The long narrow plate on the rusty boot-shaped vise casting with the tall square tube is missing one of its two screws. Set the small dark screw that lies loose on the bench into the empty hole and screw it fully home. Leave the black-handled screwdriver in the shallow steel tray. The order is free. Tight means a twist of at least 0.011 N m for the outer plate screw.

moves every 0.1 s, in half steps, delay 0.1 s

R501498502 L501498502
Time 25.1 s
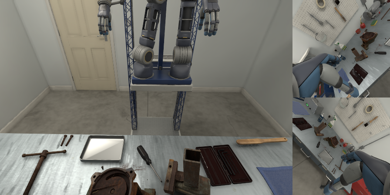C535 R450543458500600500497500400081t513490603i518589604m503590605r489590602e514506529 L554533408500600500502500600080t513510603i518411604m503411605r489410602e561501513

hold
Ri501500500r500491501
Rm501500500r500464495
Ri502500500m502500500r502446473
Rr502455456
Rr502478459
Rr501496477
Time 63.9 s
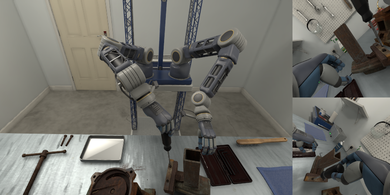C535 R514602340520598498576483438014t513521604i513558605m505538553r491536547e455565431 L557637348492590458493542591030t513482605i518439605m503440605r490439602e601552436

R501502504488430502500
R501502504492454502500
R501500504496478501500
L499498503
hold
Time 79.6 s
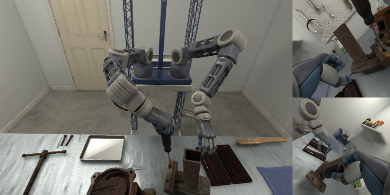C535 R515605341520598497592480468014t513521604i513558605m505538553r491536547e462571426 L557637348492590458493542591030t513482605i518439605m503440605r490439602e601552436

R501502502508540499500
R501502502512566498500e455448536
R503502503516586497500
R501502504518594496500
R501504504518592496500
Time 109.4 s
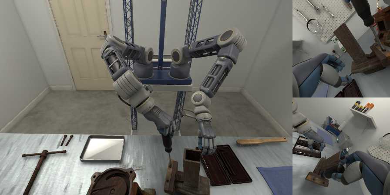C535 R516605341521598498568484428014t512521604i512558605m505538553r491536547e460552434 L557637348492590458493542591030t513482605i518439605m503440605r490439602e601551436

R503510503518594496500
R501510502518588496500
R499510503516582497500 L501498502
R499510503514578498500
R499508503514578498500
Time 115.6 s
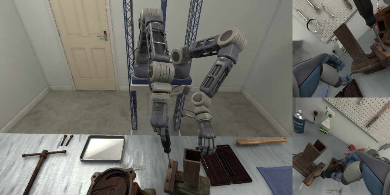C535 R514606340520598494452505412015t513521604i513558605m505538553r491536547e511532443 L557637348492590458493542591030t513482605i518439605m503440605r490439602e601551436

R503500503516602499500 L499498503
R501500502516596499500
R501500504516584497500
R501500504512566498500 Le504506499
R499496504508544499500
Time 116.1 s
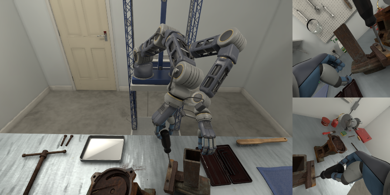C535 R514606340517598493404516479015t513521604i513558605m505538553r491536547e522553432 L557637348492590458493542591030t513482605i518439605m503440605r490439602e601552436

R497484505504522501500
R495478504500498500500
R499484503496472499500
R501492502492448501500
R501496502486428502500 L501498502
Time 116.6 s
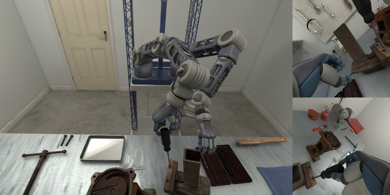C535 R514603340517598493403516480015t513521604i513558605m505538553r491536547e521549434 L557637348492590458493542591030t513482605i518439605m503440605r490439602e601552436

R499496503484414503500
R499498504482404504500
R499498503480400504500
R501498502482404504500
R501496502484414503500
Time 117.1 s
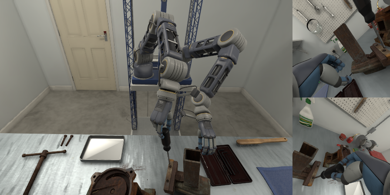C535 R514603341519598494450505414015t513521604i513558605m505538553r491536547e508530444 L557637348492590458493542591030t513482605i518439605m503440605r490439602e601552436

R500496500484420503500
R500496500486422502500e362514484
R498496501485422501500
R498494501485418501500
R498494501485412501500
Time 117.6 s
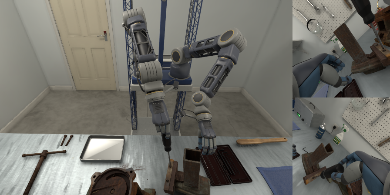C535 R515603341520598496521492403015t513521604i513558605m505538553r491536547e475535441 L557637348492590458493542591030t513482605i518439605m503440605r490439602e601552436

R496494499484406501500
R494496500482400502500
R496498501484402501500
R497502503486422502500
R499504504490446501500
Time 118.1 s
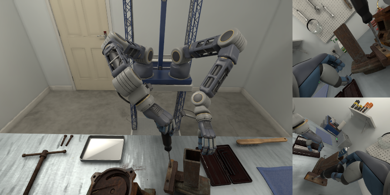C535 R515603340520598498587482454015t513521604i513558605m505538553r491536547e464561429 L557637348492590458493542591030t513482605i518439605m503440605r490439602e601552436

R501502504496474499500t505534485
R501500504500492500500
hold
L499498503
hold
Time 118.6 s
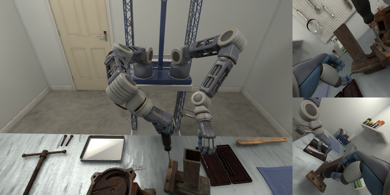C535 R514603341519598499594481471015t515520604i513557605m505538553r491536547e467565426 L557637348492590458493542591030t513482605i518439605m503440605r490439602e601552436

hold
R499498498 L501498502
R499502496
R499504498
R498504501
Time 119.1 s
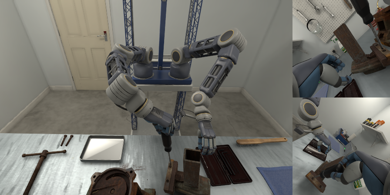C535 R515604340519598499594481471015t515520604i513557605m505538553r491536547e469566425 L557637348492590458493542591030t513482605i518439605m503440605r490439602e601552436

R501506504
R501510504500504500500
R501506504502520499500
R501504504506542500500
R501504504513570500500
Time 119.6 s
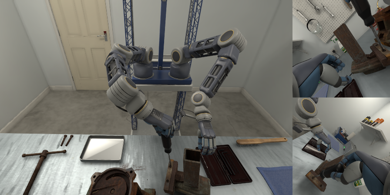C535 R515605340519598498590481461015t515521604i513557605m505538553r491536547e464562429 L557637348492590458493542591030t513482605i518439605m503440605r490439602e601552436

R504506505518594498500
R502506506518600496500t502534485
R500508506516594497500
R499508504516588499500 L501498502
R499508504515582499500
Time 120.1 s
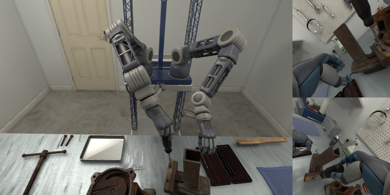C535 R515605340519598497534490406015t515521604i513558605m505538553r491536547e476535440 L557637348492590458493542591030t513482605i518439605m503440605r490439602e601552436

R500508506512578498500
R500508506514578498500
R502506506514580498500 L499496503
R501502504515584499500
R499502504516592499500
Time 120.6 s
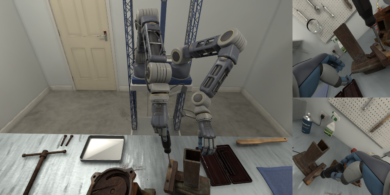C535 R515606340519598495463503407015t514521604i513558605m505538553r491536547e509531443 L556637348492590458493542591030t513482605i518439605m503440605r490439602e601552436

R501502504518602498500
R501502504516600499500
R501502502516592499500
R499502503514580498500
R499502504512566498500
